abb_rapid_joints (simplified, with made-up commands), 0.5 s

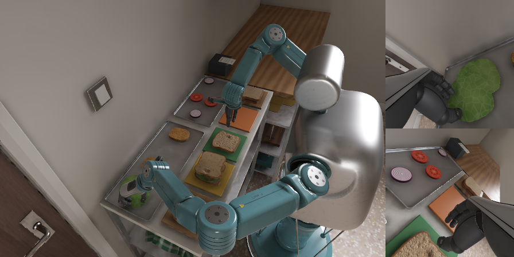R joints 138 9 -116 107 -65 90 -10, 437 -73 74, -1 20 -98, 7 -98 -20, 33, tips 15 23 124, 21 71 125, 4 71 125. L joints 123 58 -121 92 64 -61 74, 625 414 20, 0 0 -100, -86 -51 0, 32, tips 15 -23 124, 21 -70 125, 4 -70 125. Torso joints 195. Base. Camera 198 718 864, 34 -62 -71, -90 -44 -4
T_ROB_R: MoveAbsJ [137.7,9.5,-115.6,106.9,-65.1,89.7,-10.0], v10, fine, tool0;
T_ROB_R: g_MoveTo 32.9;
T_ROB_R: Set_thumb [15.1,23.0,124.3];
T_ROB_R: Set_index [21.1,71.0,125.2];
T_ROB_R: Set_middle [4.1,70.9,125.4];
T_ROB_L: MoveAbsJ [123.3,58.1,-121.3,91.7,63.7,-60.6,74.0], v10, fine, tool0;
T_ROB_L: g_MoveTo 31.9;
T_ROB_L: Set_thumb [15.1,-23.2,124.0];
T_ROB_L: Set_index [21.0,-70.2,125.4];
T_ROB_L: Set_middle [4.0,-70.2,125.5];
Set_torso [194.6];
Set_base [0.0,0.0,0.0];

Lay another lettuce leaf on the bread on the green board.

T_ROB_R: MoveAbsJ [137.8,9.7,-115.7,107.0,-65.1,90.1,-10.6], v10, fine, tool0;
T_ROB_R: g_MoveTo 32.7;
T_ROB_R: Set_thumb [15.2,22.8,124.3];
T_ROB_R: Set_index [21.1,71.1,125.2];
T_ROB_R: Set_middle [4.1,71.1,125.4];
T_ROB_L: g_MoveTo 23.8;
T_ROB_L: Set_thumb [15.1,-27.2,124.0];
T_ROB_L: Set_index [21.0,-65.1,125.4];
T_ROB_L: Set_middle [4.0,-65.1,125.5];
